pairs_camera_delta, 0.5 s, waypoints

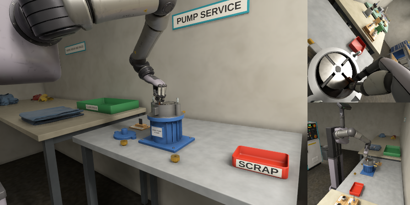R 24 -3 734, 5 99 15, 77 6 -64, 0, tips 12 34 105, 13 47 106, 5 37 59, -8 34 53. Base. Camera 292, -5 -99 -15

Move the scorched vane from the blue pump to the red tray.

position x=-3 y=-45 z=-7 rotation rx=+0.0 ry=+0.0 rz=+0.1 thumb thumb_x=+1 thumb_y=+8 thumb_z=-2 index index_x=+1 index_y=-8 index_z=-2 middle middle_x=+0 middle_y=+0 middle_z=-3 ring ring_x=+0 ring_y=+1 ring_z=-3 | base forward=+0 left=+0 turn_left=+0.0
